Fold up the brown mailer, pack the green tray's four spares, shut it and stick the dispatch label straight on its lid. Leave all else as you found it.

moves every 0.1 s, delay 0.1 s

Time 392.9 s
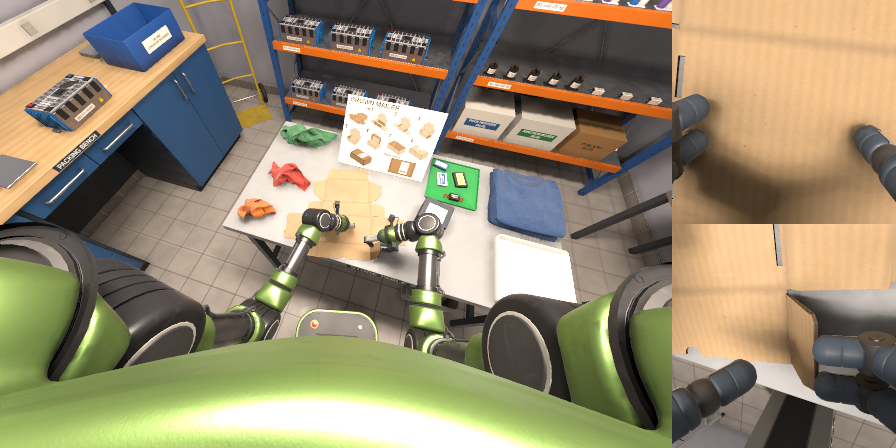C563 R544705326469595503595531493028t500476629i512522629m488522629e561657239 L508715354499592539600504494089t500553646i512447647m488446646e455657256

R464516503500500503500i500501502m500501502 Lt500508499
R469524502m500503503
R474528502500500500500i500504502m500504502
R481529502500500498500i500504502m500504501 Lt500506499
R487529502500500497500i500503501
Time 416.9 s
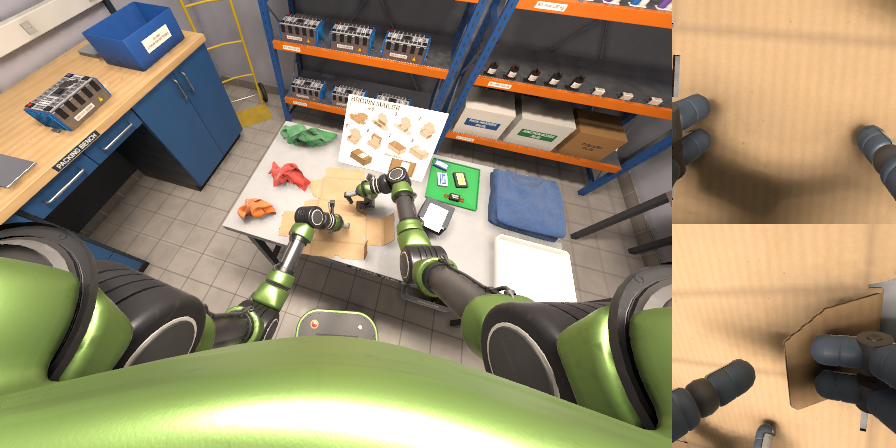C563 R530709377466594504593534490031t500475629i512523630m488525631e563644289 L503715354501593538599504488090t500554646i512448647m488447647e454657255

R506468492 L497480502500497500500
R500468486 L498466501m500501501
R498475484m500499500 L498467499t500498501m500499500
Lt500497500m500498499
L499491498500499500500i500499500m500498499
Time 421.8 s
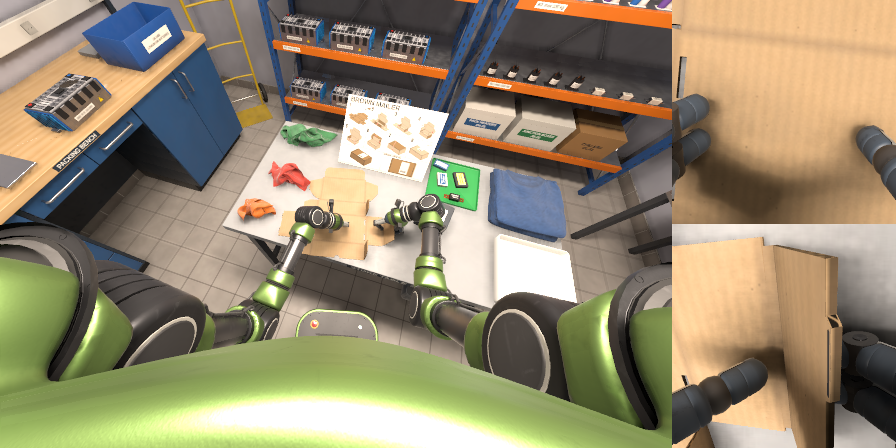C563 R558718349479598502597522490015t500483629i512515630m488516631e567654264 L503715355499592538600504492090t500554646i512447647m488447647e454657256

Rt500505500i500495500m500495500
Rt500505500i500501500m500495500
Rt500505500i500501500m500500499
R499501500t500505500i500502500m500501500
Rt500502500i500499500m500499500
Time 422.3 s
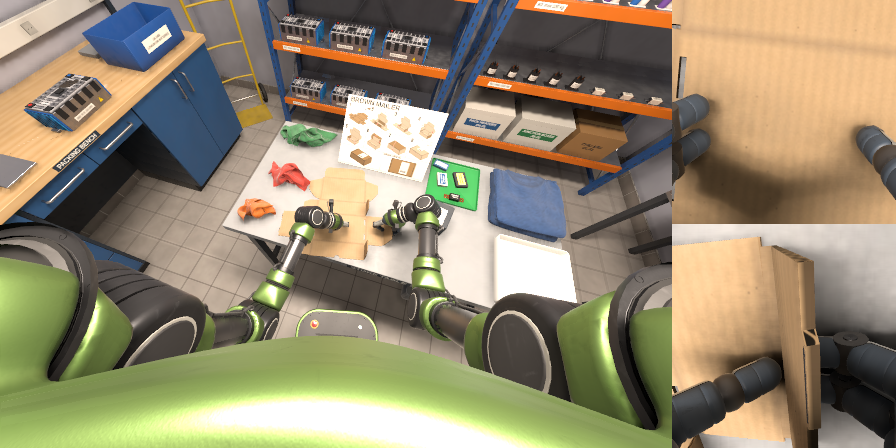C563 R558719349482598502598518490004t500490629i512512631m488510631e567654263 L503715356499592538600504492090t500554646i512447647m488447646e454657256

Rt500504497i500495498m500494498
R500501501t500510492i500490495m500489495
Rt500515487i500486492m500485491
hold
Rt500514489i500488493m500485491
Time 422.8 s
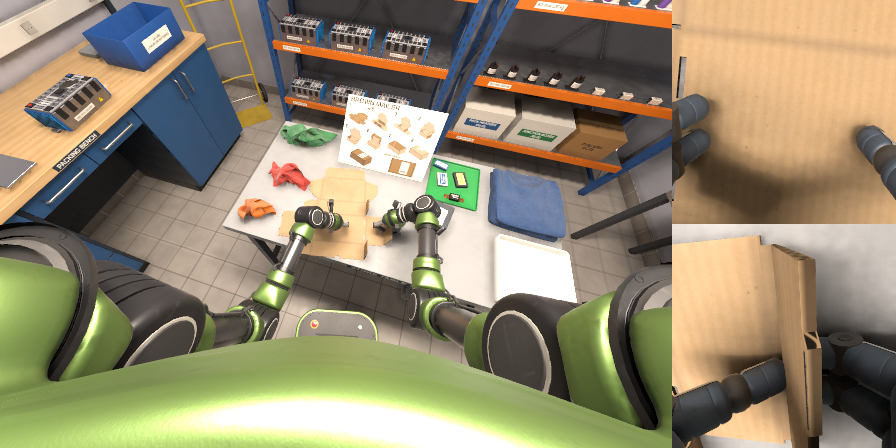C563 R558719349482598502598518490000t500495627i512509629m488509630e567654263 L503715355499592538600504491090t500554646i512447647m488447646e454657256

Rm500486492
R499499501499500498500t500513490
R498494501499500493500 Lt500503500
R496488501498500486500
R492479501498500477500
R487472502497500471500
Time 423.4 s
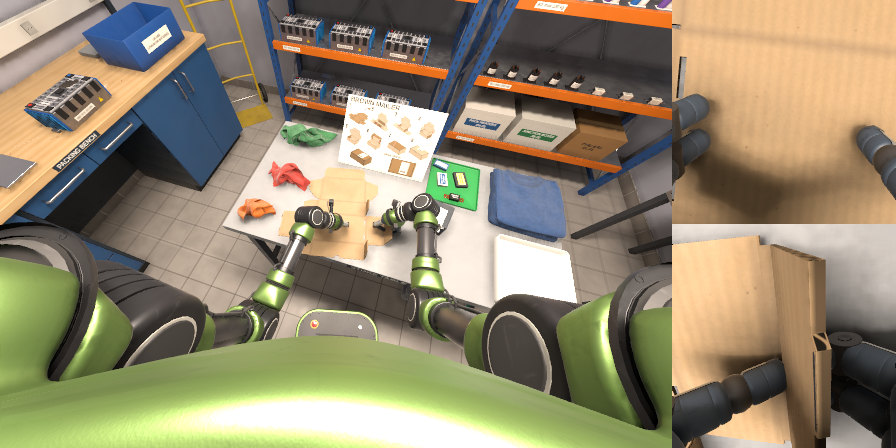C563 R558718349488599501599512490000t500495626i512509629m488508630e566655263 L503715355499592538600504492090t500554646i512447647m488447646e454657256

R479467503497500466500
R474466503497501465500
R477474503498501473500
Lm500505502
hold
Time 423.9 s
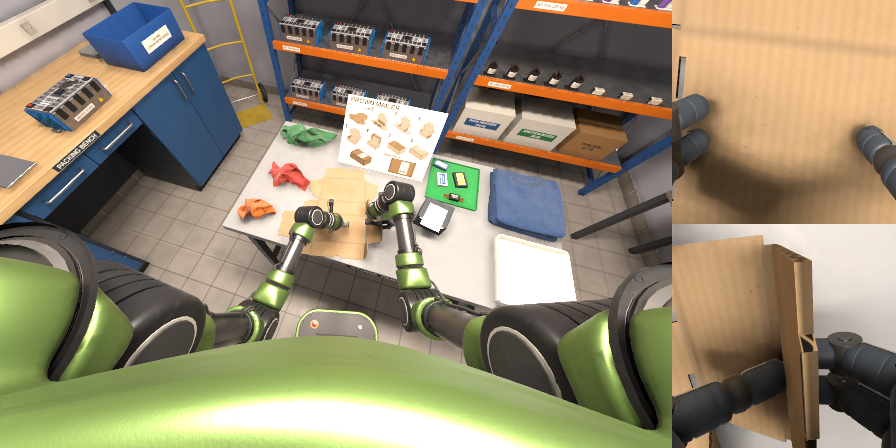C563 R553707349528596497595472490000t500495626i512509629m488508630e560654264 L503715356499592538600504492090t500554646i512447647m488447646e454657256

R497498501t500513491m500485491
hold
hold
R487494502499500492500
R476489503498500485500
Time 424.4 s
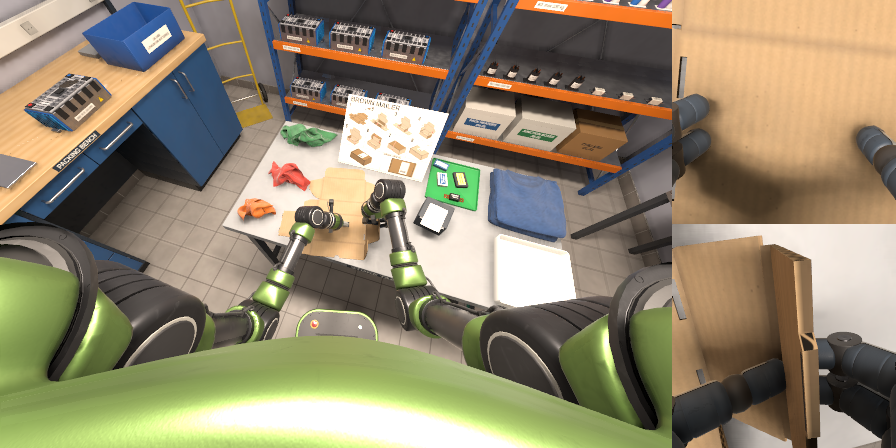C563 R551705350534594497594466490000t500495627i512509629m488508630e559654265 L503715356499592538600504492090t500554645i512447647m488447647e454657256

R469487504498500481500
R470490504498500482500
hold
R494499501500500498500
R514505499501500512500
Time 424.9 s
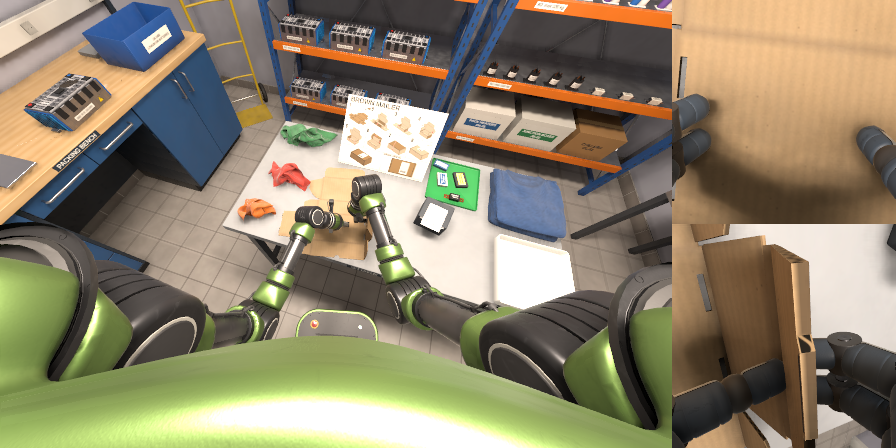C563 R543701350551586495585448491000t500495627i512509629m488508630e554652270 L503715356499592538600504492090t500554645i512447647m488447647e455657256

R529511498502500525500 Lm500504501
R536517497503500534500
R534520497504500537500 Lt500502500
R524516498504501529500
Rt500512492i500488493m500485490
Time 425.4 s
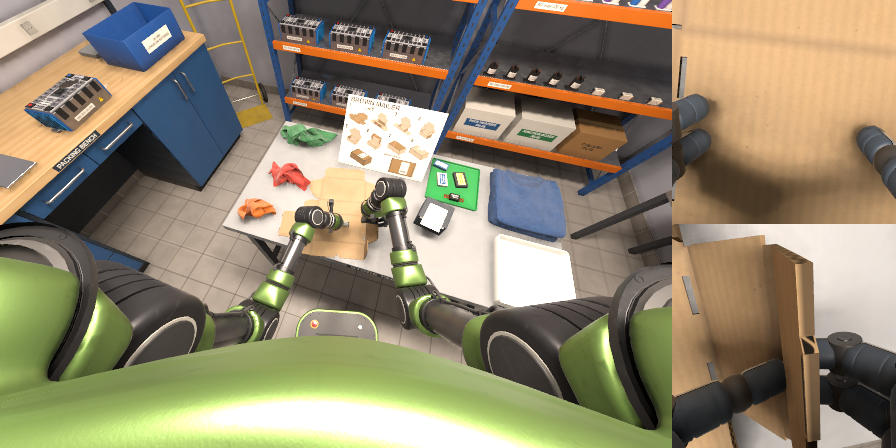C563 R551705350526597497596474491000t500495627i512509629m488508630e560654265 L503715356499592538600504492090t500554645i512447647m488447646e454657256

R505505500
R501502501500500503500
hold
hold
Lm500504502
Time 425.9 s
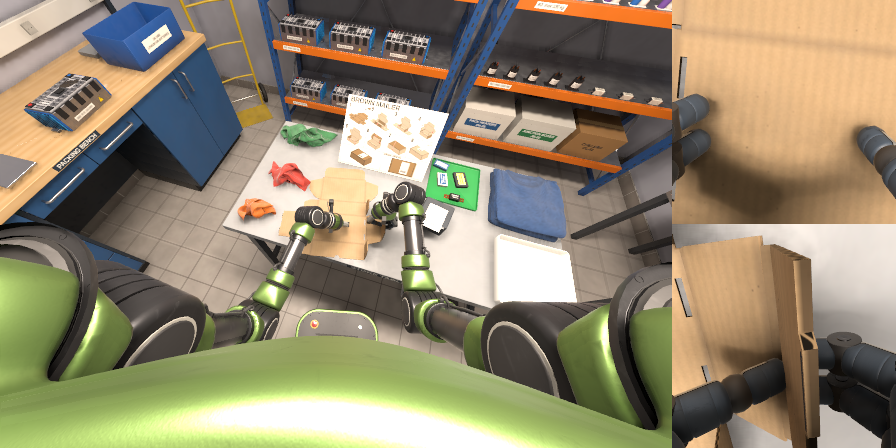C563 R554707349510599499599490490000t500495627i512509629m488508629e563655262 L503715356499592538600504492090t500554645i512447647m488447646e454657256

Rt500510494i500491495m500488493
R501500501500500501500t500503498i500497498m500496498
R501500501500500502500t500499500i500501500m500501500
R502499500500500505500t500498500i500502500m500502500
R503497500501500508500t500497500i500503500m500503500
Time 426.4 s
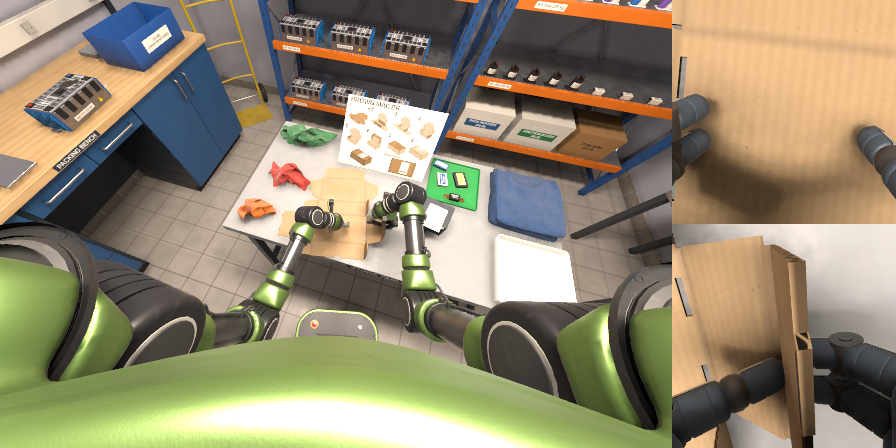C563 R554707349509600499599491490000t500493628i512510630m488510630e563655262 L503715356499592538600504492090t500554645i512447647m488447646e454657256

R504491500504500510500t500496499i500504499m500504499
R504483500507500510500t500485500i500512500m500512500 L499512498t500502501
R504473500510500509500t500486501i500511501 L499504498
R505465500512499507500t500489502 L499494498
R505460500512499505500 L499480499
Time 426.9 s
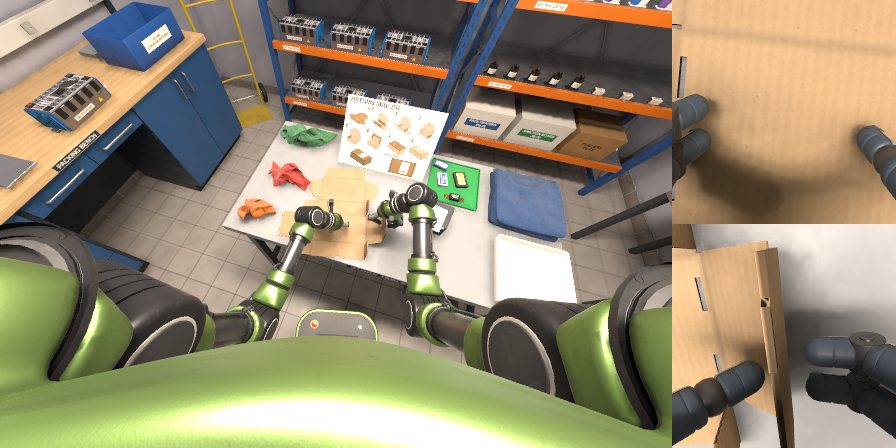C563 R555702349497600507599504490024t500479628i512521630m488520630e564655259 L503715355499592538600504492090t500554646i512447647m488447647e454657256

R505460499511499504500 L499467499
R503469498 L500467498t500499500m500499500
R502482497504500501500 L499478497m500497499
R501492498 Lt500498499
hold
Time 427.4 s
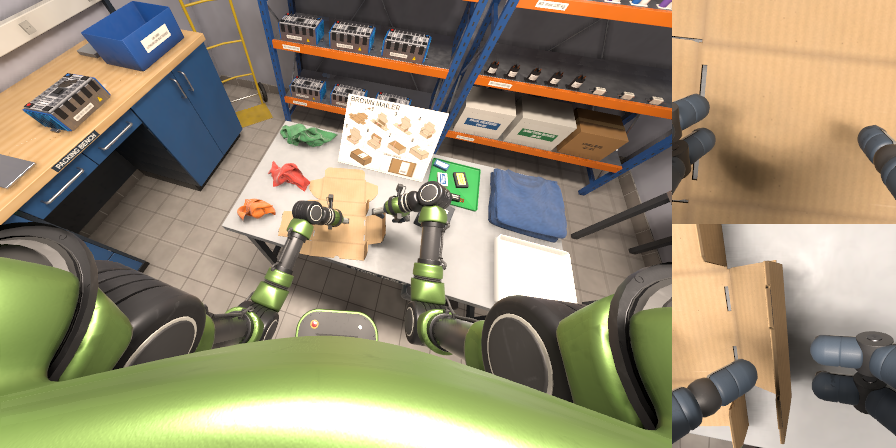C563 R556690349493598518599509491029t500477629i512523630m488522630e564656254 L502706354499593538600504491090t500555646i512447647m488449648e454657254

hold
hold
hold
hold
R499500498
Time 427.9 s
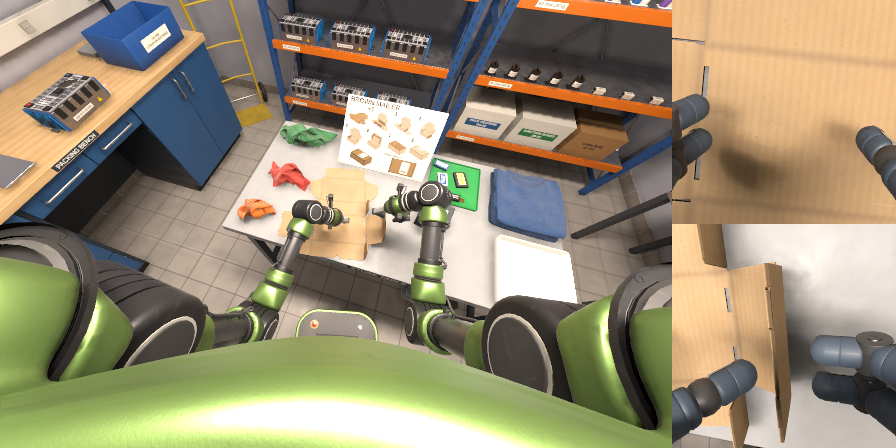C563 R556689348493598518599509491029t500477629i512523630m488522630e564656254 L502705354499593538600504491089t500554645i512447647m488448647e454657254

R499500497
hold
hold
R500499498
hold
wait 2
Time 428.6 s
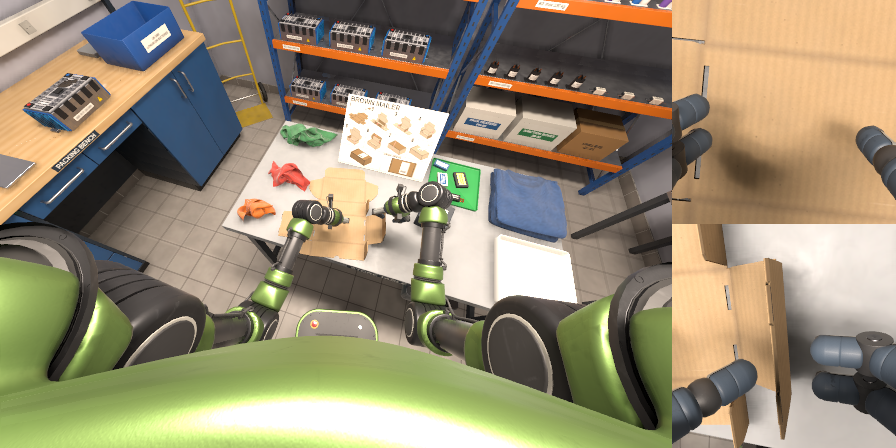C563 R556689348493598518599509491029t500477629i512523630m488522630e564656253 L502705354499593538600504491089t500554645i512447647m488448647e454657254

R490494499502500500500t500493500i500507500m500507500 L495489497498500499500t500493500i500506499m500505499
R479489499504500499500t500484508i500515508m500515508 L489478495496500498500t500487495i500511497m500510497
R470486499505500498500t500478516i500518515m500518515 L483471493495501498500t500487494i500511495m500511495
R466487499505500498500t500476514i500521514m500521514 L478471491493501498500t500486487i500513488m500513489
R464492499505500498500 L475478489492501498500t500488487i500513486m500513486
R464497500i500511503m500511503 L473486487490501498500t500489491i500511489m500511489
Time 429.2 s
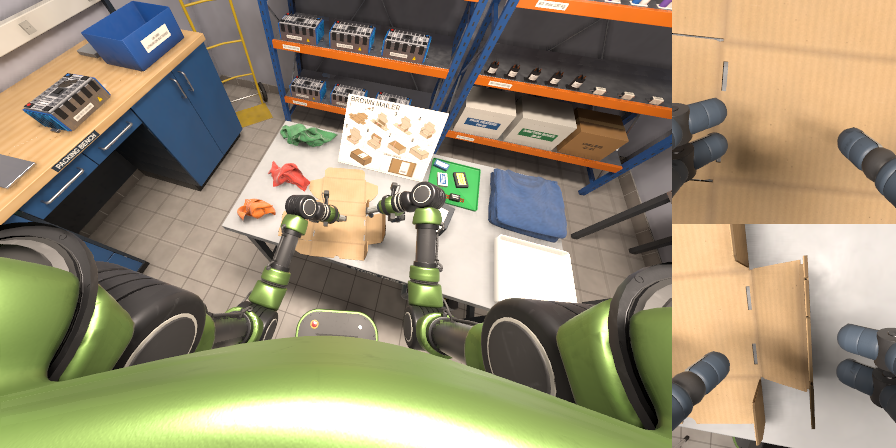C563 R549686348495597522599507491070t500455643i512542643m488542643e563656251 L498699352501594533600502491061t500539639i512461641m488461642e453657254

R463503501504500499500t500497501 L470495485489501498500t500490496i500510495m500510494
R463507502504500498500 L467501482488501498500t500500499i500499500m500499500
R463511502504501498500 L465504479488501497500t500491496i500507498m500507498
R465512503505501498500 L464505477488502496500t500498499i500502499m500502499
R468513503505501498500 L464505477490502494500t500490496i500508497m500508497
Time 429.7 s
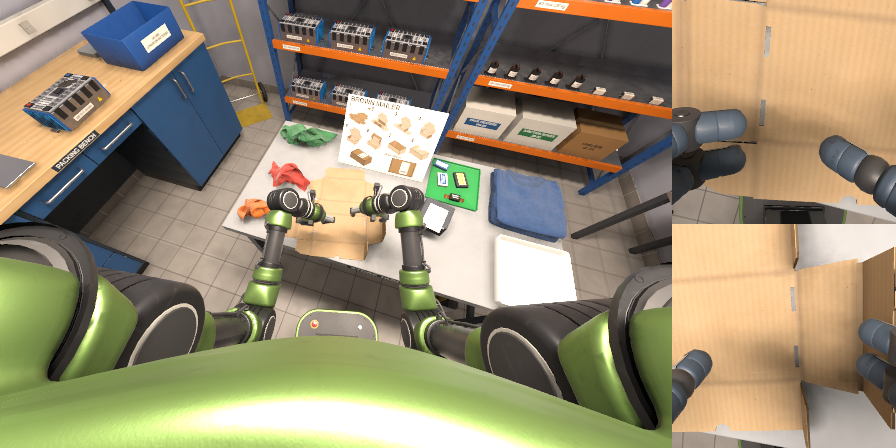C563 R535687349498596527599505491089t500446646i512553646m488552646e561657249 L487696347505598520599497489039t500528629i512472631m488472631e453657253

R471515504506501498500 L466504479491502494500t500500502i500502501m500502501
R475518505505501497500 L470502483494501494500t500496499i500503499m500504499
R478522505505501497500 L474501488496500495500t500503502i500500501m500500501
R481528504504501496500 L479502494499499495500
R484532502504501496500 L482505498500499496500m500499501
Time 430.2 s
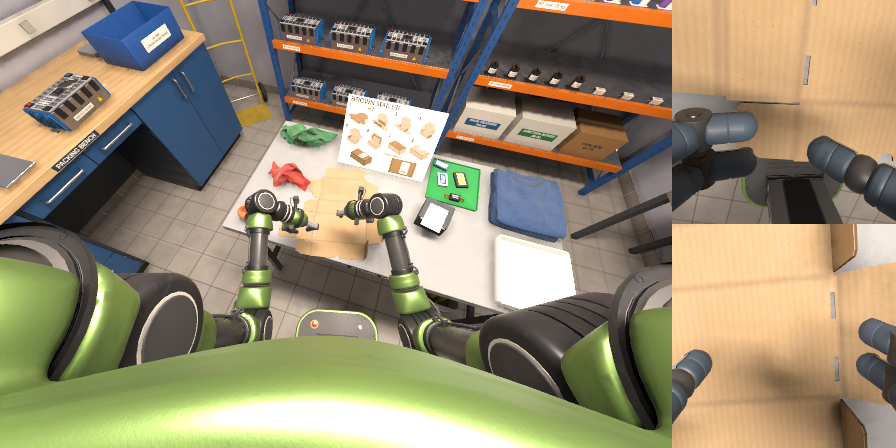C563 R525693352502595533599502490090t500446646i512553646m488553646e560657249 L475698339513599509599488488026t500521628i512478630m488478630e452657251

R487537501503501496500 L485512498499499496500
R491540500503501496500 L487519496498499497500
R495542499502501497500 L490528492496499497500
R499541499 L492535488494500497500
R501535498 L495541484492501496500
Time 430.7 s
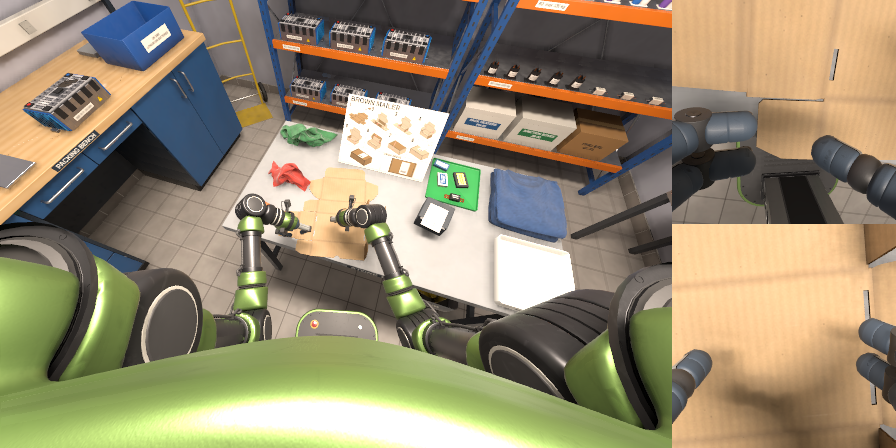C563 R520707353507593536599497488090t500446646i512553646m488553646e559657248 L469703338518598507598483490029t500524629i512477630m488477631e452657250

R501528498 L498542481492502496500
R501518499 L500532485
R501513498 L501519490
Rm500499501
L500503499499500500500
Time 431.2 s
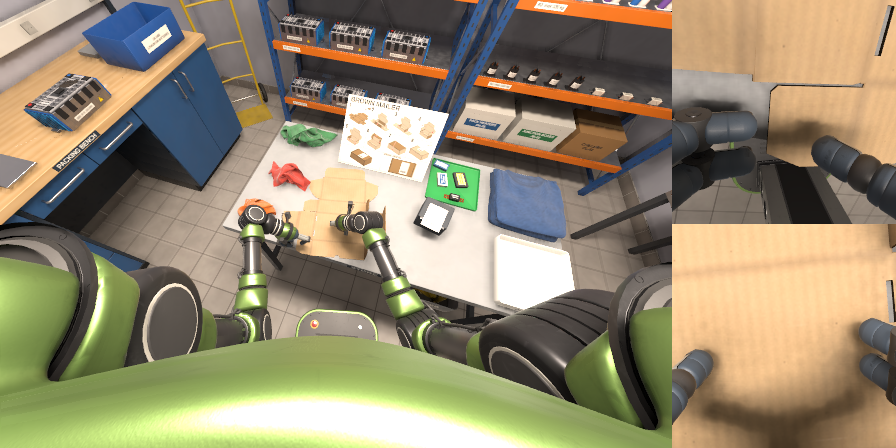C563 R520715354508592538599497488089t500447645i512553646m488554645e559657249 L468716333522597499597478490029t500524629i512477630m488477631e452657252

Rt500498500m500498502
hold
Rm500497502
Rm500497502
L501500502
Rt500497500 L501500503
Rm500496502
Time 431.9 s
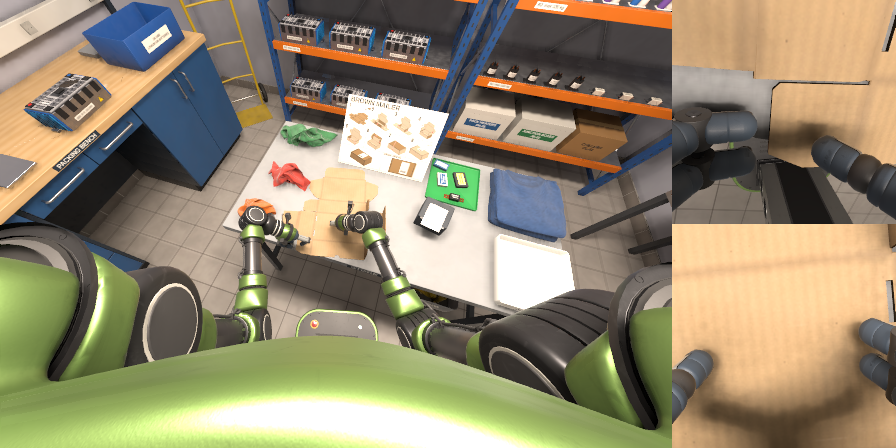C563 R519715354508592537599496488089t500447645i512553646m488554646e559657250 L468717333523597498597477490029t500524629i512477630m488477631e452657252

hold
Rt500497501m500496503 L500500502
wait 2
Rm500496502
Rt500496500 L501502501
L503507500
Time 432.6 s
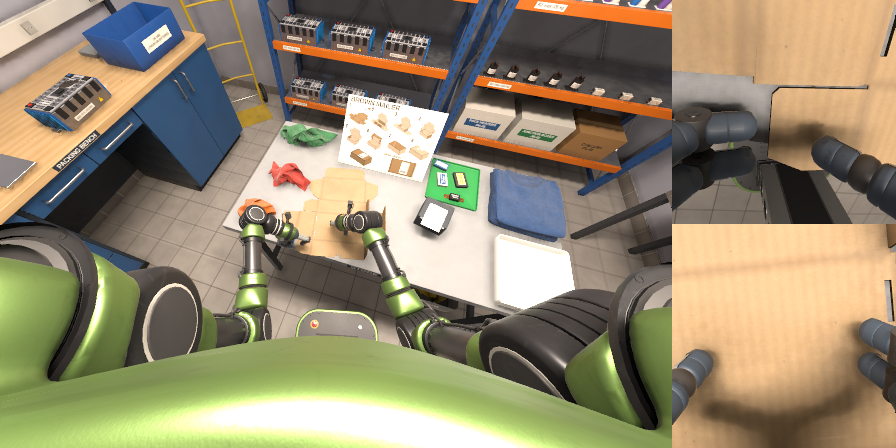C563 R520715354509592537599496488089t500447646i512553646m488554647e559657250 L468717334523597498597477490029t500524629i512477630m488477631e452657253

L506510500
Rm500496501 L508509500
L509505500
L509502500
Rm500495501 L508500500
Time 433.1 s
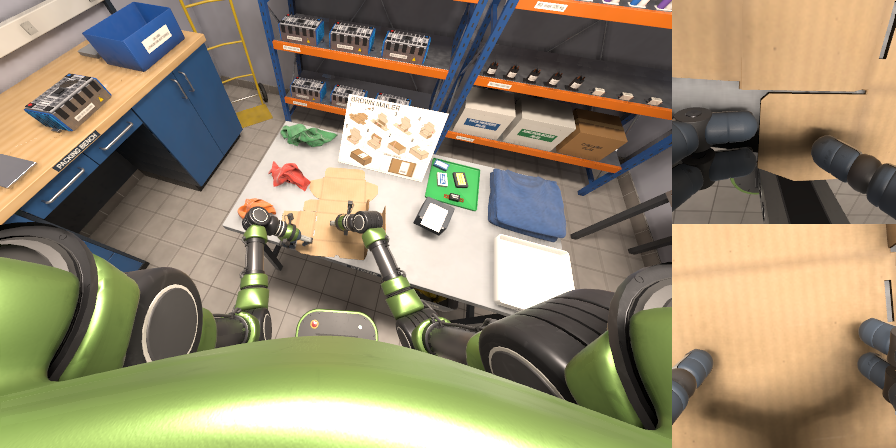C563 R520715354508592537599496488090t500446646i512553646m488554647e559657250 L470719334522597498597478490029t500524629i512477630m488478630e452657252

Rt500496499 L506495500500500499500
L505489500499500498500
Rt500495499 L506483500499500497500
Rt500495500 L509478500499500496500
L515474499500500495500m500504499
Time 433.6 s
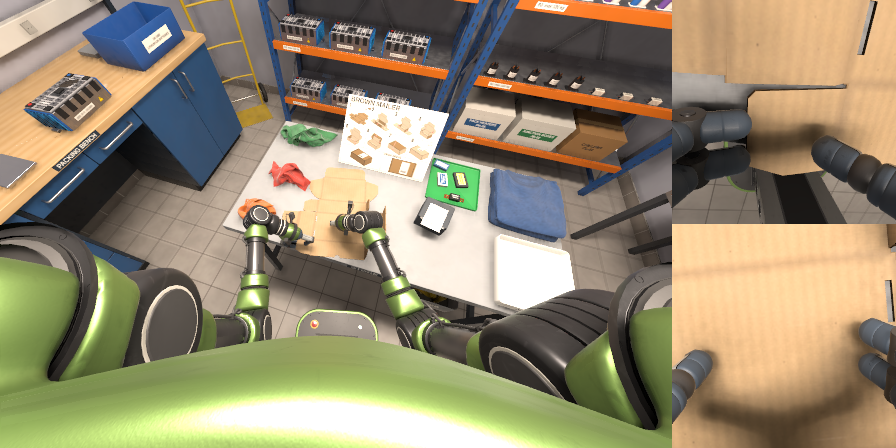C563 R520715354509592537599496488090t500446645i512553646m488554646e560657249 L472716333524597497597476490033t500524629i512474631m488474632e452657252

L521473499500500494500i500505499
L528474498499500493500m500506498
R502513498499500500500 L534479498499500493500i500508498m500508498
Rt500494500m500494501 L539487497499500493500i500508499m500508499
L540497497499500494500m500506500
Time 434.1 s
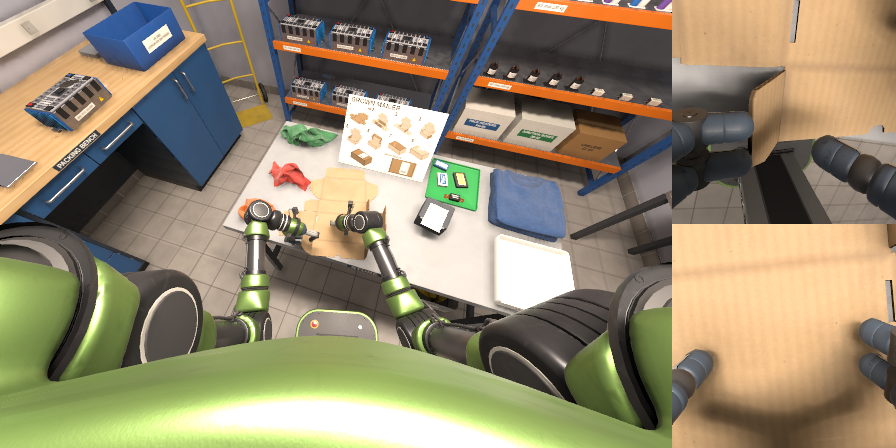C563 R520715354508592538599496488089t500447645i512553646m488554646e560657250 L480705333530595497595470491029t500524629i512478629m488477629e452657251

Rt500494500m500494501 L538509497m500502502
L534519498i500498503m500499503
Rm500495502 L529526498500500499500i500496504m500496504
R500513499t500496500m500496502 L524528499500500500500i500496501m500497502
L517529499501500502500m500496501
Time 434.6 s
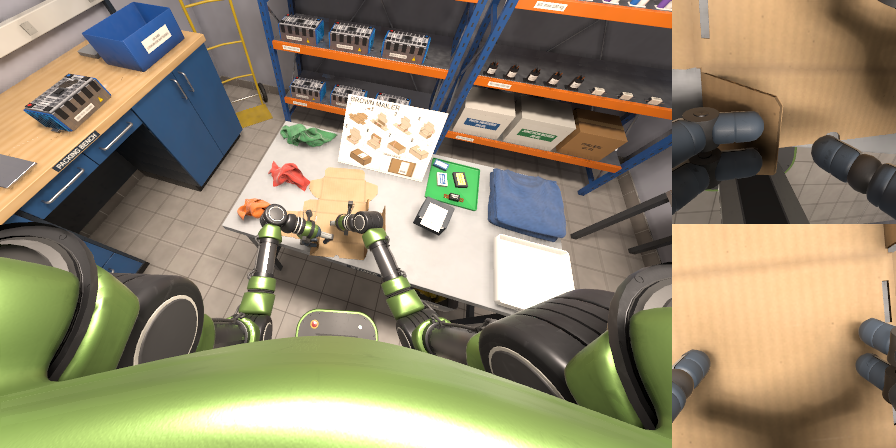C563 R520715354508592538599496488090t500445646i512553646m488552646e559657249 L493709331534594497594466491026t500524629i512480631m488481631e452657249

Rt500496500 L512527499501500503500i500497500
Rt500496500 L506520500m500497501
L501507501500500501500m500497501
L496488502500500498500
Rt500496499 L490475502499500497500m500497501
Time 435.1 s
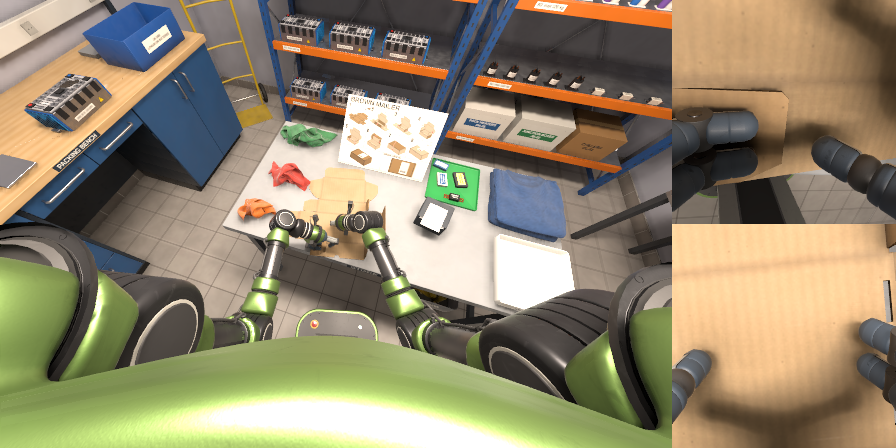C563 R520715354508592538599496488090t500446646i512553646m488553646e559657250 L496717331531595497595469491029t500524629i512478630m488478630e452657250

Rm500496502 L480467503
L475466503m500498500
L480469502m500499500
Rt500496500 L488476491503500500500m500501500
L495487468514500502500
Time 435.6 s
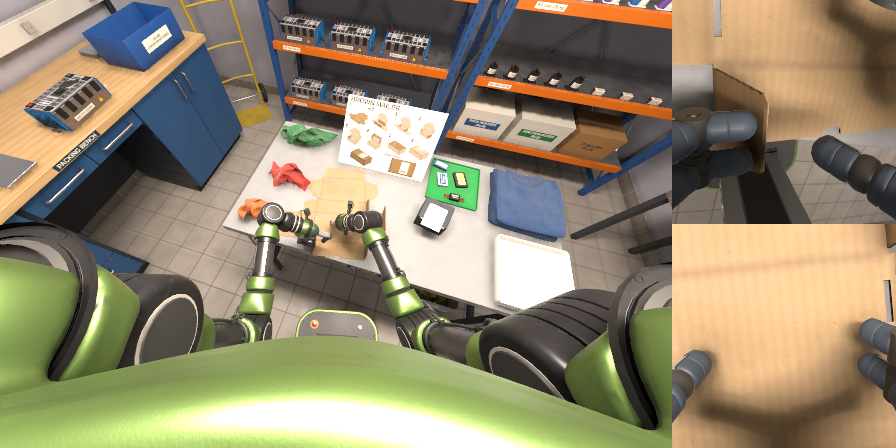C563 R520715354509592537599495488090t500446645i512553646m488553647e559657250 L490705331534594497594466491030t500524629i512477631m488475631e452657249

L497503452521500503500
Rm500495502 L497523453521500503500
L497534468514500502500
L498531488
L500517504503500500500
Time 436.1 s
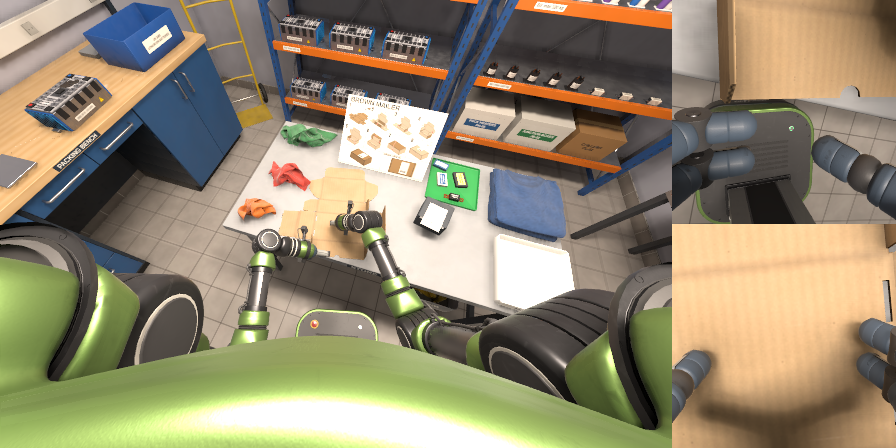C563 R520715355509592538599495488090t500446645i512553646m488553647e559657251 L488709318531593517594471484030t500524629i512477631m488477631e451654228

L501497515
L502482524501500500500
L503475532501500500500
Rt500497501m500496501 L504475542503500500500
L505480550505500500500
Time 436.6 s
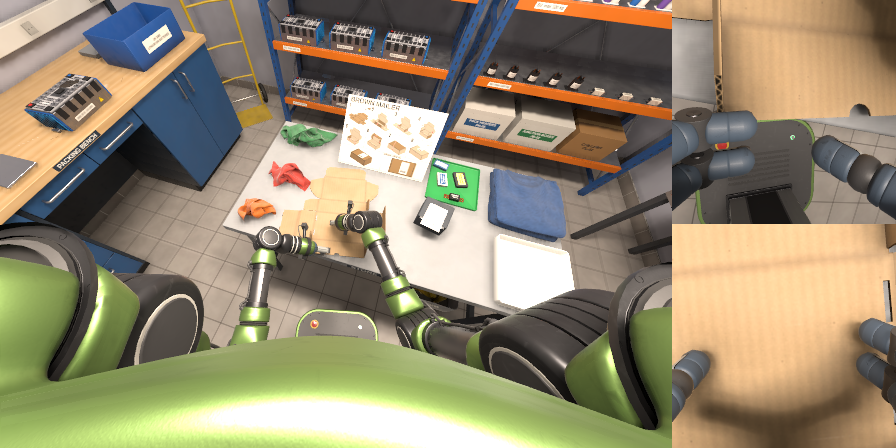C563 R520715355509592538599495487091t500444645i512553646m488553647e559657250 L489707324531593519595472484030t500524629i512477631m488477631e451655230

L506487553508500499500
L506493552509501499500
Rt500501500i500499500m500497500 L505498547508501499500i500497502
Rt500505500i500496500m500496500 L504502541i500496503
Rt500510501i500493501m500493501 L503505532m500499501
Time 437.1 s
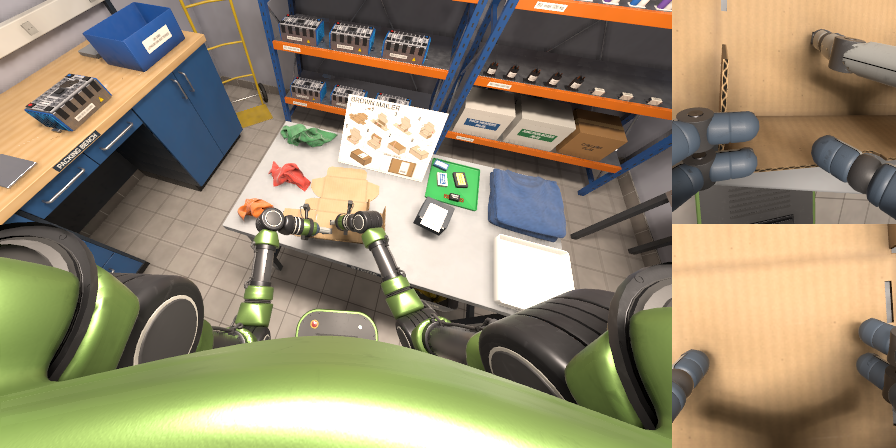C563 R519715355509592538599496487091t500444646i512552646m488553646e559657250 L490701342532591528594473481028t500524629i512478630m488479629e452657243

Rt500509500 L502506522i500499500m500497502
Rt500507500i500498500m500494501 L501504509i500501499m500496503
Rt500505500i500502500m500495501 L500497495498500499500m500495503
Rt500504501i500503500m500496501 L499490493492501500500m500494504
Rt500503501i500503500 L497483508480502502500m500494504
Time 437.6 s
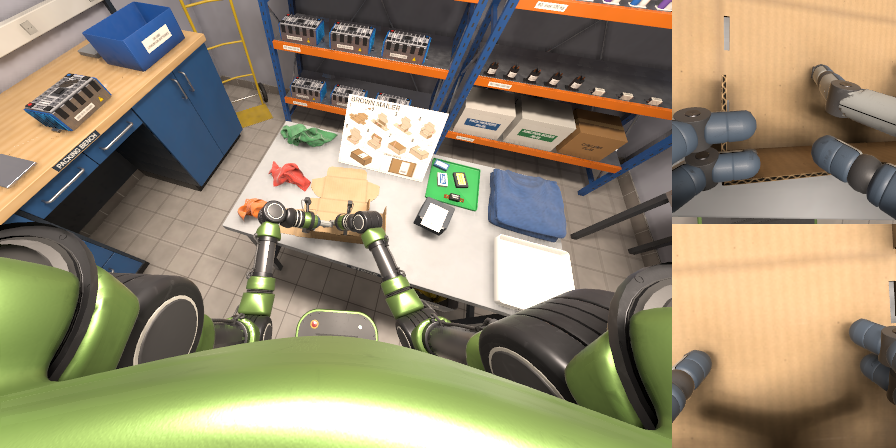C563 R519715354508592538599496487088t500446645i512548647m488555645e559657250 L491701347532591529594473481029t500524629i512477631m488479629e452657249

Rt500502501i500503500 L484481525472503503500m500495503
Rm500497502 L453488533473502504500
L425501531479499504500m500500499
L412517527487497503500m500503498
Rt500502500m500498501 L412534523493496503500
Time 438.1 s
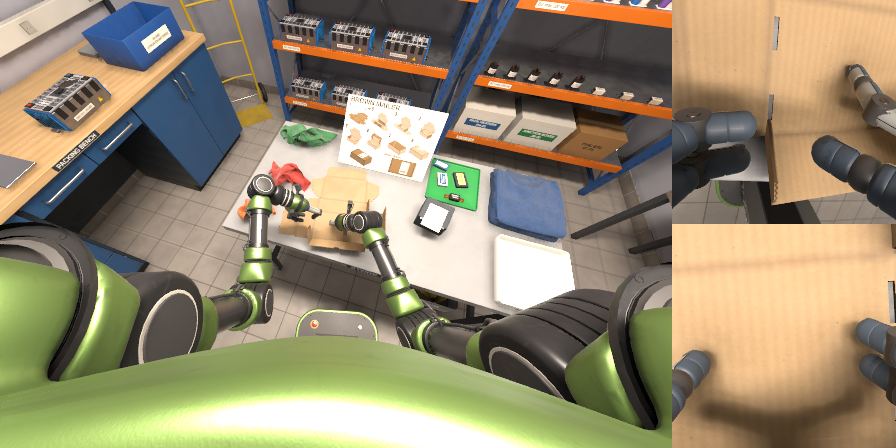C563 R519715354508592537599496487090t500445645i512551647m488554645e559657249 L477698354528596501595472487031t500524629i512477630m488474632e451655268

L420553517497498505500
Ri500501500 L434562511499500506500
Rt500501501 L459554505
L482537501
L499520499
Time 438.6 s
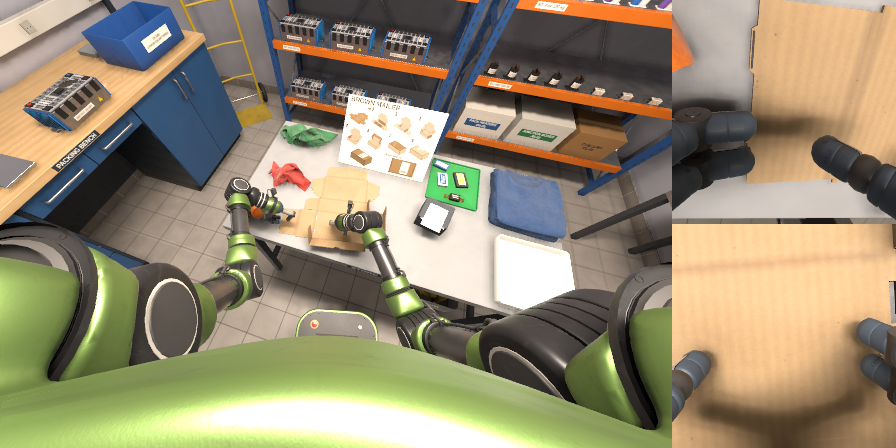C563 R520715354508592537599496487090t500446645i512552647m488555645e560657249 L451716360524597497596476490030t500524629i512477630m488477631e444651281

L506508499501500502500
L509503499
L509500499
L508495499500500499500
L507489499500500498500
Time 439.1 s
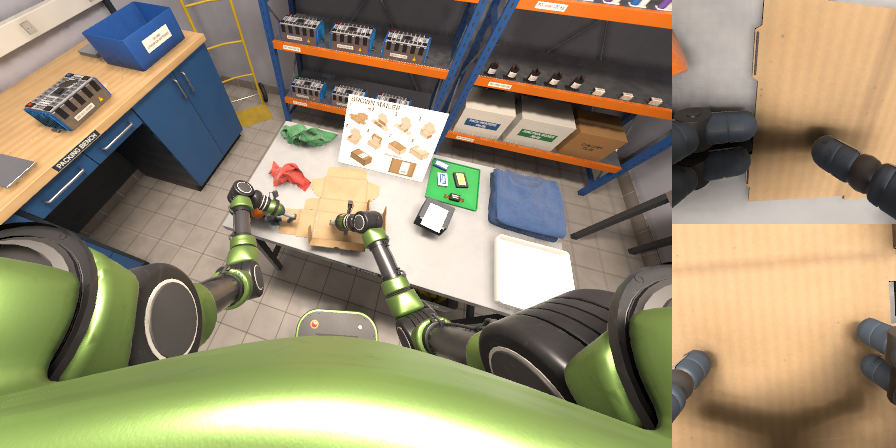C563 R520715354508592538599497487090t500446645i512552647m488555645e560657249 L452719360522597498597478490031t500524629i512477630m488474631e444651281

L508482499499500497500m500505499
L511476498499500496500m500507499
L517471498499500495500m500509498
L523470497499500494500m500511497
L531472497500500494500m500514495
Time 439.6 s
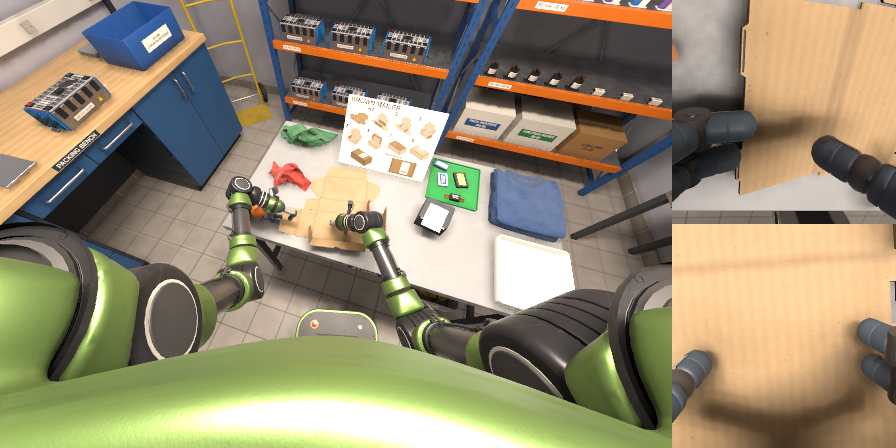C563 R520715354508592538599497487090t500446645i512552647m488555645e560657249 L455711359526597497596474490034t500524629i512477630m488468633e445652280

L538477496500500493500m500517495
L542485496499500493500m500513496
L541491496499500494500m500500501
L538502496m500495502
L536511496
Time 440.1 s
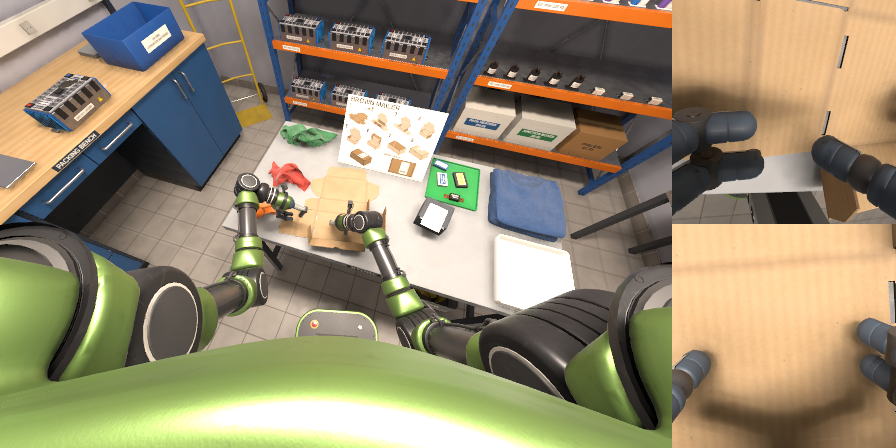C563 R519715354508592538599497487090t500445645i512552647m488554645e559657249 L468704358533594496594467490027t500524629i512477630m488481629e447653277

L534519497
L531524497
L526528498
L519527498
L511520499
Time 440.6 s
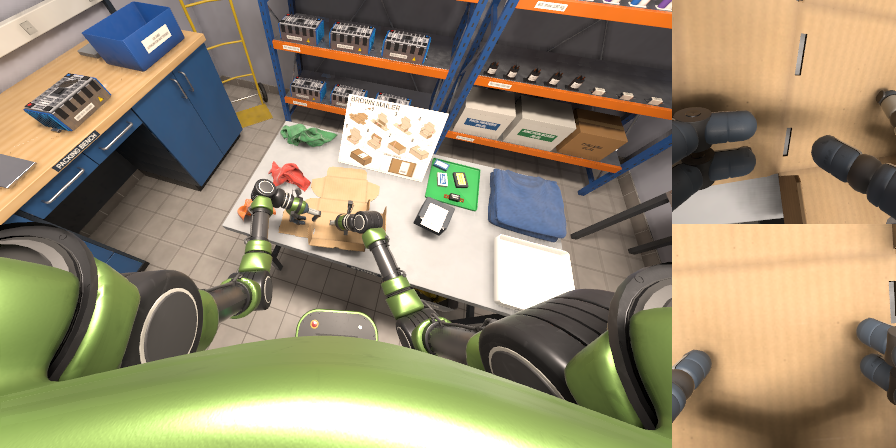C563 R519715354508592538599497487090t500446645i512552647m488554645e559657249 L481712357534594496593465490029t500524629i512477630m488477631e450653276

L506511499
hold
hold
hold
hold
L496490501
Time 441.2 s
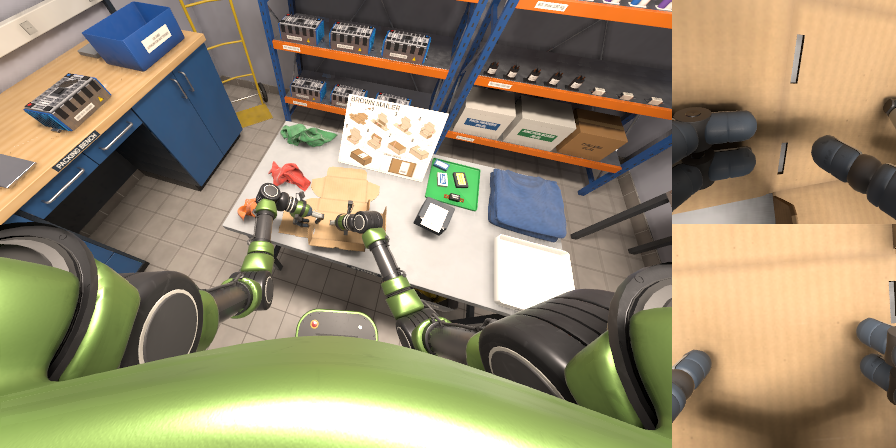C563 R519715354508592538599497487090t500446645i512552647m488555645e559657249 L483715356535594496593465490029t500524629i512477630m488477631e451653276

L490480501
L481475502
L474476502500500501500
L478483502
L486491502
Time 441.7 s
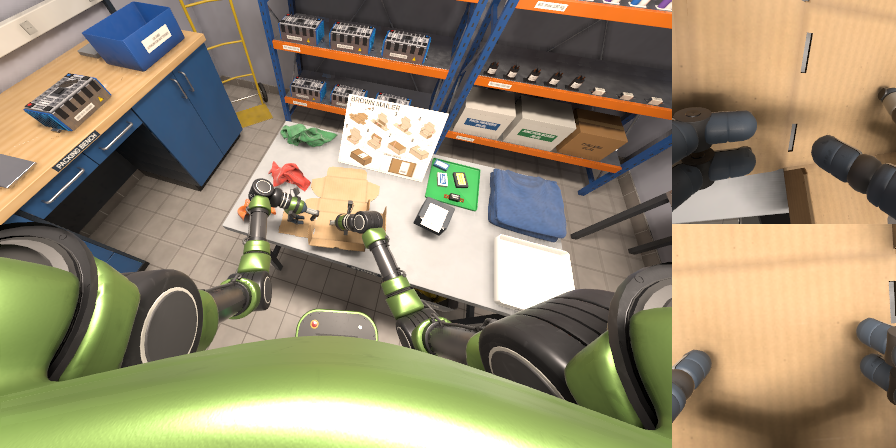C563 R519715354508592538599497487090t500446645i512552647m488555645e559657249 L477709357534594497593466490029t500524629i512477630m488477631e450653275

hold
L498499501500500500500
hold
hold
L484504503500501503500
